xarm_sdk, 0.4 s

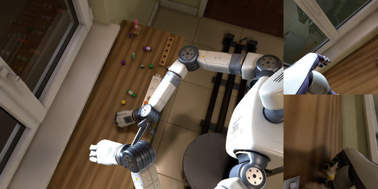R 628 54 774, 44 -39 -81, 66 75 0, 19, tips 15 23 124, 15 71 125, 7 44 74, -10 41 66, -22 39 59. L 539 307 1171, 0 0 -100, -100 0 0, 96, tips 15 12 123, 21 -106 124, 4 -106 125, -13 -107 122, -28 -104 102. Base. Camera 380 467 2144, 13 -38 -92, -94 -33 1
right.set_servo_cartesian([627.8, 53.6, 774.4, 179.9, 36.0, 138.2])
right.set_gripper_position(168)
right.move_thumb(15.1, 23.1, 124.3)
right.move_index(15.2, 70.6, 125.1)
right.move_middle(6.5, 43.5, 73.7)
right.move_ring(-9.8, 40.6, 65.6)
right.move_little(-21.6, 39.1, 59.3)
left.set_servo_cartesian([538.8, 306.7, 1171.4, 180.0, 0.0, -90.0])
left.set_gripper_position(850)
left.move_thumb(15.1, 12.0, 123.1)
left.move_index(21.1, -105.7, 124.2)
left.move_middle(4.0, -106.2, 125.3)
left.move_ring(-12.5, -106.9, 121.5)
left.move_little(-28.1, -104.4, 102.2)
base.move(0.0, 0.0, 0.0)

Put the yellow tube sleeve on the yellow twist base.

right.set_servo_cartesian([629.2, 52.1, 783.2, 180.4, 23.0, 139.0])
right.set_gripper_position(196)
right.move_thumb(15.0, 21.8, 124.3)
right.move_index(15.3, 73.3, 125.1)
right.move_middle(6.5, 43.7, 73.6)
right.move_ring(-9.8, 40.4, 66.0)
right.move_little(-21.5, 39.1, 59.6)
left.set_servo_cartesian([538.8, 306.6, 1171.2, 180.0, 0.0, -90.0])
base.move(0.0, 0.1, 0.0)
